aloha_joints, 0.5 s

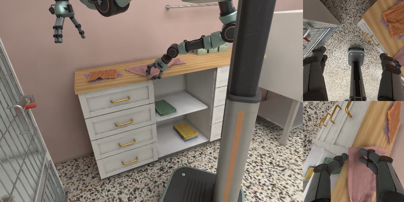R joints -26 10 104 2 -33 14, 424 -295 886, 70 -4 -72, 71 -11 70, 27, tips 0 -23 145, 12 22 147, -12 22 147. L joints 57 -16 58 -10 -116 100, 639 92 1182, 0 0 -100, 0 -100 0, 126, tips 0 75 145, 12 -74 147, -12 -74 147. Torso joints 901. Camera -54 730 1249, 39 -81 -44, -91 -40 -7
[0.997, -0.286, 1.007, -0.172, -2.016, 1.739, 1.00, 0.000, 0.075, 0.145, 0.012, -0.074, 0.147, -0.012, -0.074, 0.147, -0.457, 0.172, 1.808, 0.029, -0.579, 0.244, 0.22, 0.000, -0.023, 0.145, 0.012, 0.022, 0.147, -0.012, 0.022, 0.147, 0.901]

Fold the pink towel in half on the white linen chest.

[0.997, -0.286, 1.007, -0.172, -2.017, 1.739, 1.00, 0.000, 0.075, 0.145, 0.012, -0.074, 0.147, -0.012, -0.074, 0.147, -0.449, 0.171, 1.827, 0.030, -0.607, 0.243, 0.07, 0.000, -0.013, 0.145, 0.012, 0.012, 0.147, -0.012, 0.012, 0.147, 0.901]
